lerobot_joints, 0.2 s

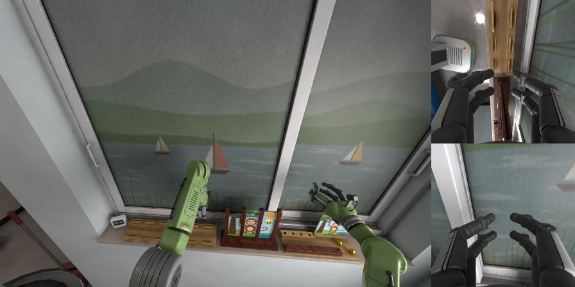R joints 23 -8 53 69 80 -55 49, 701 -275 1265, 94 33 0, 33 -94 0, 25, tips 19 -21 146, 18 20 146, -18 20 146, -18 -20 147. L joints 3 -4 88 30 124 142 -47, 553 222 1125, 7 1 -100, 98 20 7, 32, tips 19 24 147, 18 -24 147, -18 -24 147, -18 23 146. Torso joints 847. Base. Camera 122 25 1724, 86 25 -45, 28 -96 0
{"right_j1.pos": 22.8, "right_j2.pos": -8.2, "right_j3.pos": 53.3, "right_j4.pos": 69.2, "right_j5.pos": 80.2, "right_j6.pos": -55.3, "right_j7.pos": 48.6, "right_grip.pos": 20, "right_thumb_x.pos": 18.6, "right_thumb_y.pos": -20.6, "right_thumb_z.pos": 146.1, "right_index_x.pos": 18.4, "right_index_y.pos": 20.1, "right_index_z.pos": 146.1, "right_middle_x.pos": -18.4, "right_middle_y.pos": 19.9, "right_middle_z.pos": 146.2, "right_ring_x.pos": -18.4, "right_ring_y.pos": -20.2, "right_ring_z.pos": 146.5, "left_j1.pos": 2.7, "left_j2.pos": -3.6, "left_j3.pos": 88.0, "left_j4.pos": 29.7, "left_j5.pos": 123.8, "left_j6.pos": 142.3, "left_j7.pos": -46.8, "left_grip.pos": 25, "left_thumb_x.pos": 18.6, "left_thumb_y.pos": 23.9, "left_thumb_z.pos": 147.0, "left_index_x.pos": 18.4, "left_index_y.pos": -23.7, "left_index_z.pos": 146.8, "left_middle_x.pos": -18.4, "left_middle_y.pos": -23.6, "left_middle_z.pos": 146.7, "left_ring_x.pos": -18.4, "left_ring_y.pos": 23.2, "left_ring_z.pos": 146.4, "t1.pos": 847.0, "forward.pos": 0.0, "left.pos": 0.0, "turn_left.pos": 0.0}

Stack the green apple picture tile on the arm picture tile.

{"right_j1.pos": 22.7, "right_j2.pos": -8.2, "right_j3.pos": 53.3, "right_j4.pos": 69.3, "right_j5.pos": 80.1, "right_j6.pos": -55.2, "right_j7.pos": 48.6, "right_grip.pos": 19, "right_thumb_x.pos": 18.6, "right_thumb_y.pos": -20.7, "right_thumb_z.pos": 146.1, "right_index_x.pos": 18.4, "right_index_y.pos": 20.2, "right_index_z.pos": 146.1, "right_middle_x.pos": -18.4, "right_middle_y.pos": 20.0, "right_middle_z.pos": 146.2, "right_ring_x.pos": -18.4, "right_ring_y.pos": -20.3, "right_ring_z.pos": 146.5, "left_j1.pos": 7.3, "left_j2.pos": -8.5, "left_j3.pos": 84.3, "left_j4.pos": 35.0, "left_j5.pos": 128.2, "left_j6.pos": 136.7, "left_j7.pos": -47.1, "left_grip.pos": 25, "left_thumb_x.pos": 18.6, "left_thumb_y.pos": 24.0, "left_thumb_z.pos": 147.0, "left_index_x.pos": 18.4, "left_index_y.pos": -23.0, "left_index_z.pos": 146.7, "left_middle_x.pos": -18.4, "left_middle_y.pos": -23.7, "left_middle_z.pos": 146.7, "left_ring_x.pos": -18.4, "left_ring_y.pos": 23.7, "left_ring_z.pos": 146.3, "t1.pos": 847.1, "forward.pos": -0.1, "left.pos": 0.0, "turn_left.pos": 0.0}
